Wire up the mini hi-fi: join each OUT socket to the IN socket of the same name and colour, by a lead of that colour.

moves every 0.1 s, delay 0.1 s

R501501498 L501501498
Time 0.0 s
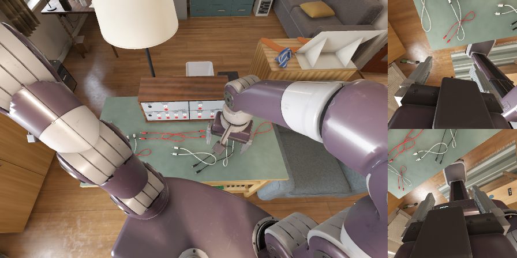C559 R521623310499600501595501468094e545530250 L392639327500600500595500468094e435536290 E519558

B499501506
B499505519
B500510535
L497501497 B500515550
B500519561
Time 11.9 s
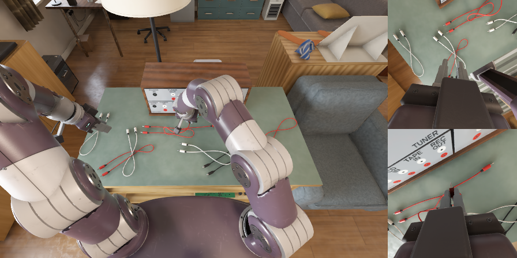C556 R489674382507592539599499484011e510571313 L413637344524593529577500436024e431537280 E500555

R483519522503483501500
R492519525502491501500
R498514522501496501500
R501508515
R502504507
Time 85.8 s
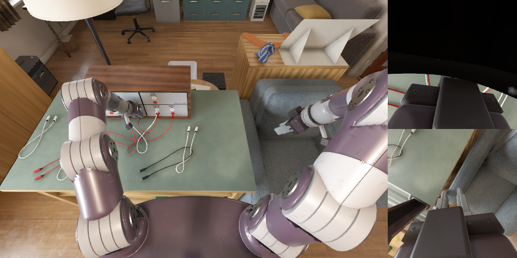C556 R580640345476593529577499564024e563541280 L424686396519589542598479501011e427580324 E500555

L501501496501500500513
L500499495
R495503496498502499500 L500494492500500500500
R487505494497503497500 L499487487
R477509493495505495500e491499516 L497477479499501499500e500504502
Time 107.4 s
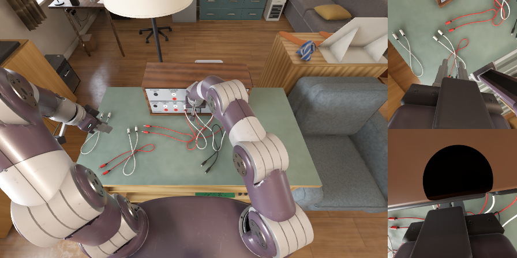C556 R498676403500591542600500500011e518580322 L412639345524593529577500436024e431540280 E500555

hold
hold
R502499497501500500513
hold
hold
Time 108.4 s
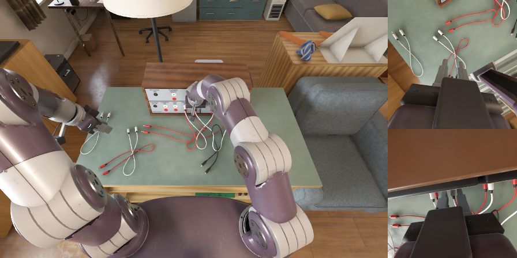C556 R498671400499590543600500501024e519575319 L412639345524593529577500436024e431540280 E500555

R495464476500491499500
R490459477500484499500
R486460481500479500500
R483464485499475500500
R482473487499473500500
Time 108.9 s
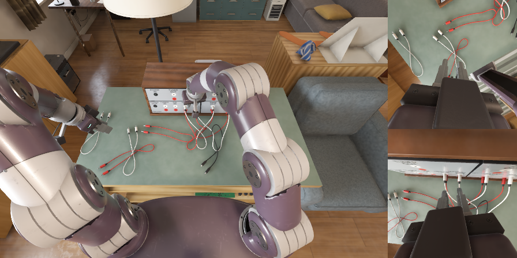C556 R492651391487590541595499532024e522558309 L412639345524593529577500436024e431540280 E500555

R481483488499471500500
R481493489500471500500
R481503490500471501500
R481513489499470501500
R482522489500471501500
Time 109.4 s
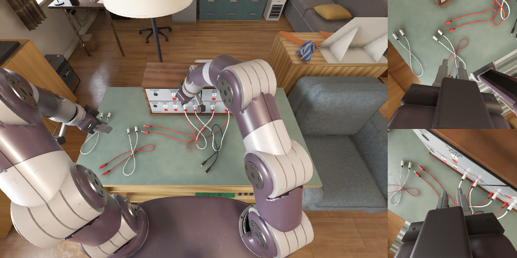C556 R482649385469591528565499576024e522559310 L412639345524593529577500436024e431540280 E500555

R483529489500472501500
R484534488500472501500
R486534489500476501500
R489531490500481501500
R492525492500486501500
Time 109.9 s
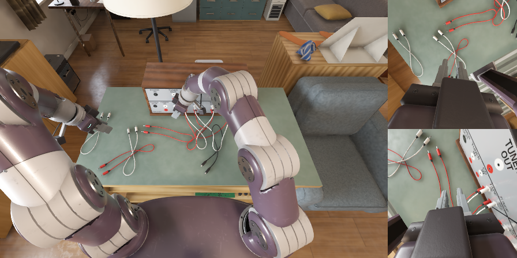C556 R474664381460591512528499596024e519569316 L412639345524593529577500436024e431540280 E500555

R496518494501491500500
R498512495501494500500
R500507496
hold
R501501498500500501500
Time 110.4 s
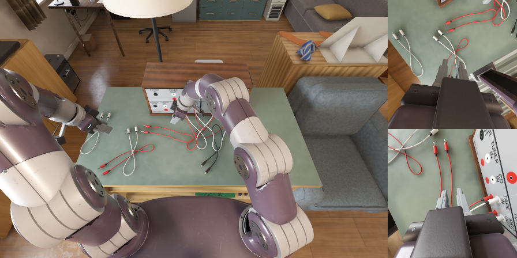C556 R472671380459591507515499599024e517577320 L412639345524593529577500436024e431540280 E500555

hold
hold
hold
B500504500
B501514500
B502529500
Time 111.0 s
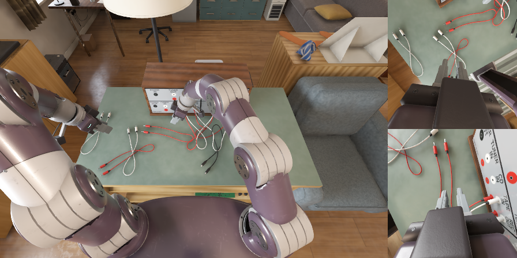C556 R471671380458591507515499599024e517577320 L412639345524593529577500436024e430540280 E500555

B503542501
B503551501
B503554501
B503552501
B503546500
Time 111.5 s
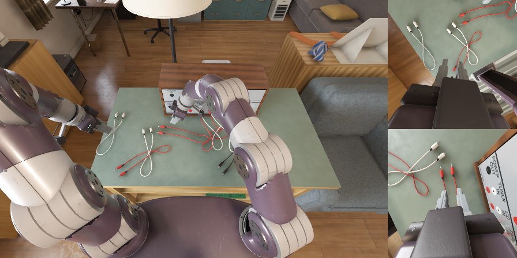C556 R472671380459591507515499599024e518577320 L413640345524593529577500436024e431540280 E500555

B502535500
B501520500
hold
hold
hold
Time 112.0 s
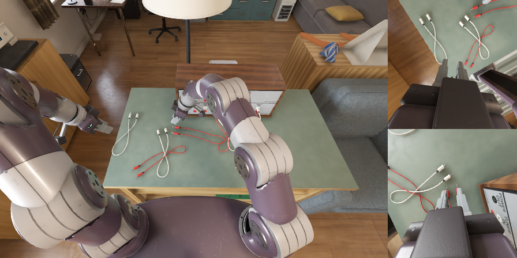C556 R473671380459591507515499599024e520577320 L414640345525592529577500436024e433540279 E500555

hold
hold
hold
hold
hold
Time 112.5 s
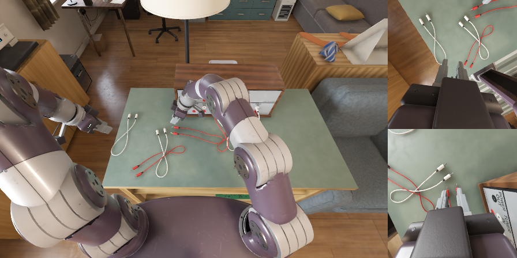C556 R472671380459591507515499599024e518577320 L413639345524592529577500436024e431540280 E500555

hold
hold
R502509496 L501501498
R504519495500499500500
R505531499
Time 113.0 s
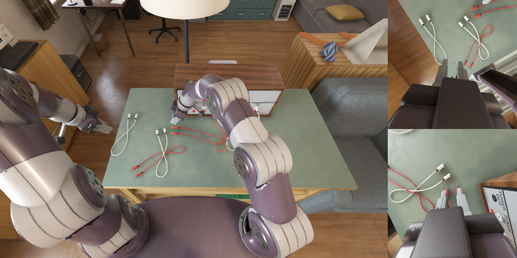C556 R472673380458591507515499599024e517578320 L413639345524593529577500436024e431540280 E500555

R505539503499499501500
R503535505
R502524504
R501514502
R501509499
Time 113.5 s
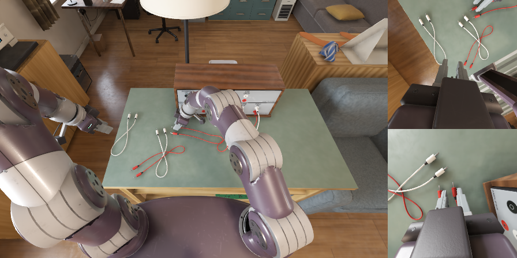C556 R473690383458591505513501599024e517593325 L413640345524593529577500436024e431540279 E500555

R502507497
R501505497
R501503498
hold
R501503497
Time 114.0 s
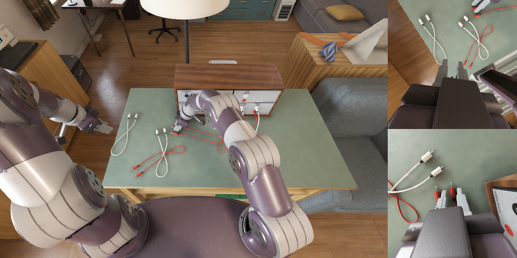C556 R473692384458591505513500599023e517595326 L413639345524592529577500436024e431540280 E500555

hold
R501503497500500500477
hold
hold
hold
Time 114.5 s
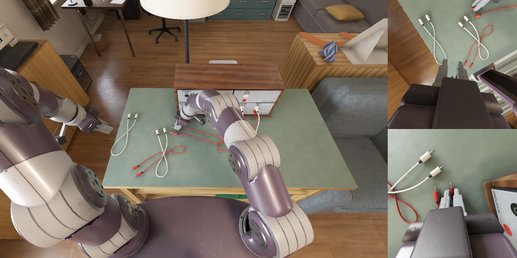C556 R473692384458591506514500599010e517595326 L413639345524593529577500436024e431540280 E500555

hold
hold
R501493495
R503483495499502501500
R506472496498508501500
R511469495497513501500
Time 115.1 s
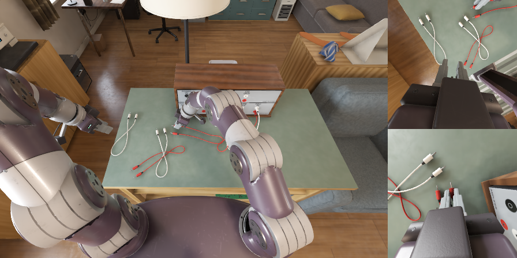C556 R475686383458591507519501598010e518588324 L413639345524593529577500436024e431540280 E500555

R517472496495519501500
R522479496493524502500
R524486496493527503500
R525491495494528504500
R526494494494529505500
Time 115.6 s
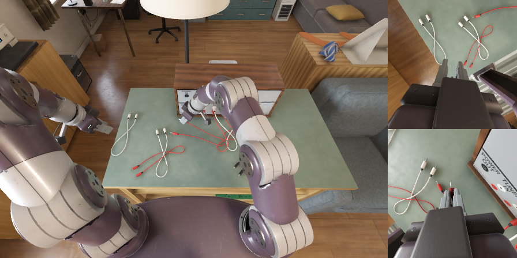C556 R486676382459590516559513580010e524575320 L413639345524593529577500436024e431540280 E500555

R526496494494529505500
R526497493495528505500
R526498493496527506500
R526500494497528507500
R527502497498528506500
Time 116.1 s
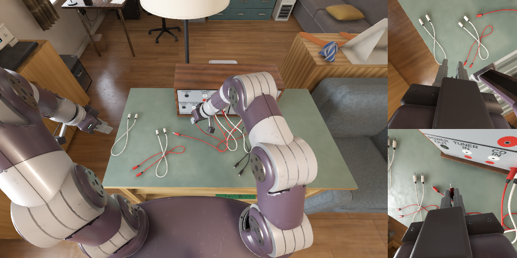C556 R498674380461588528587525542010e530569316 L413639345524593529577500436024e431540280 E500555

R526508502498527506500
R524515509499525506500
R518520517500518505500
R510520522500510502500
R504515519501504501500
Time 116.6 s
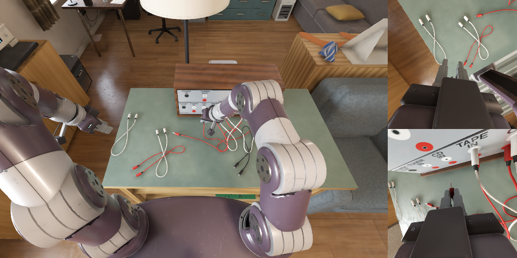C556 R510681389467585541593536501010e535576318 L413639345524593529577500436024e430540280 E500555

R502509513
R501504506501500500500
R501502500
R500501497
hold
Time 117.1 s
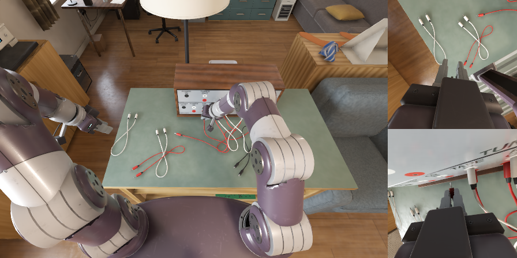C556 R510683394468585542593536500010e535580321 L413639345524593529577500436024e431540280 E500555

hold
R501501495
hold
R502501498
R502502502
R501501502
R501501500
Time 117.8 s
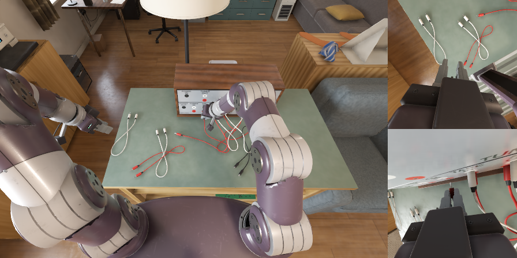C556 R510684396467585541593536500010e535581323 L413639345524593529577500436024e431540280 E500555

R501501499
R501501499
R501500498
R501500498
hold
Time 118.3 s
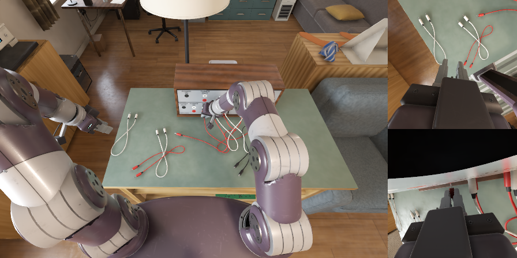C556 R510683398467585541593536500010e535581324 L413639345524593529577500436024e431540280 E500555

R501501497501501500500
hold
hold
R501501499
R501501502
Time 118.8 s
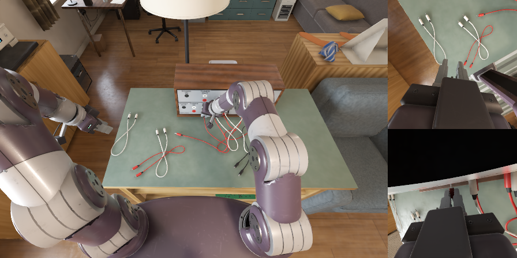C556 R510683398468585542593536499010e535581324 L413639345524593529577500436024e431540280 E500555

R501501505
R501501505
R501501506
R501501506
hold
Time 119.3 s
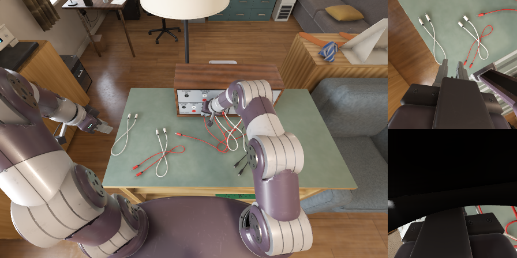C556 R510683402468585541593536500010e535583327 L413639345524592529577500436024e430540281 E500555

hold
R501501499
R501501495
R501501494
R501501493
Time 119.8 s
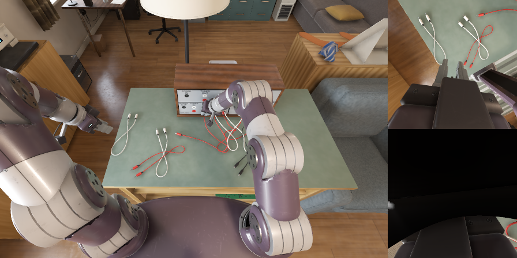C556 R510683401468585542593536499010e535582325 L413640345524593529577500436024e431540280 E500555

hold
hold
hold
hold
R501501493500500501513
hold
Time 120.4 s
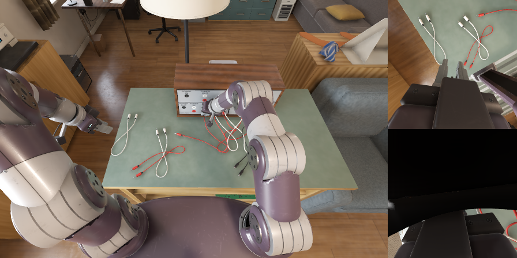C556 R510683401468585542593536499010e535582325 L413639345524593529577500436024e431540280 E500555

hold
hold
R502497493
R504491490500500499500
R505482484500498499500
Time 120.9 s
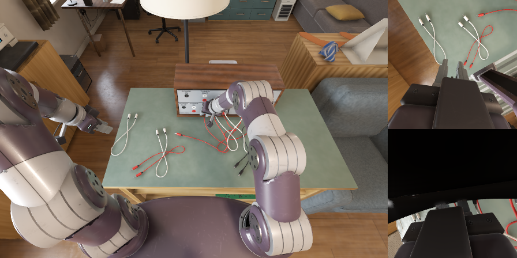C556 R511682400468585542593536499023e535580324 L413639345524593529577500436024e431540280 E500555

R505472477500496499500
R499463473499491498500
R490456473498484496500
R481456477497478494500
R476462481497475493500
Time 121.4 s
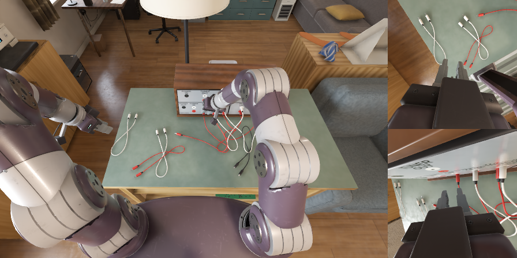C556 R510666391466587537594532512023e536565317 L413639345524593529577500436024e430540280 E500555

R474472483497474492500
R472481483498473491500
R471492484499472491500
R470503484500471491500
R470515484501472491500
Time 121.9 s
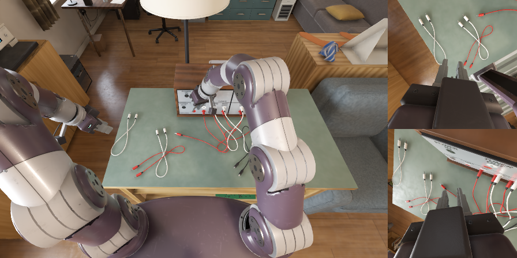C556 R494653382468594516579517559023e527559313 L413639345524593529577500436024e431540280 E500555

R471525484502473491500
R473533485503475492500
R476540485504477494500
R481542487504481495500
R486539490503486497500
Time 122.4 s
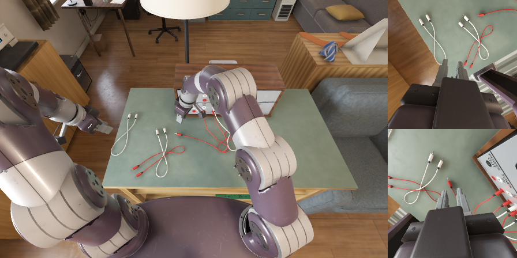C556 R479669375478597507545503589023e514571316 L413639345524593529577500436024e431540280 E500555

R492531493502491498500
R497523495
R500515497501499500500
R501508498
R501503498
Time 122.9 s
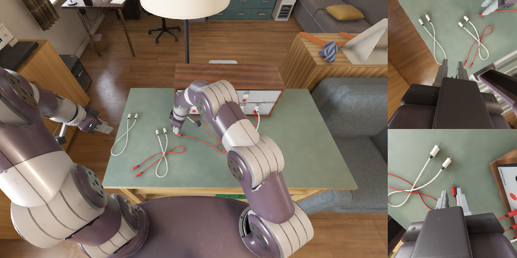C556 R475682373481598507534500594023e511579318 L413639345524593529577500436024e431540280 E500555

hold
hold
hold
R503508497
R506516496
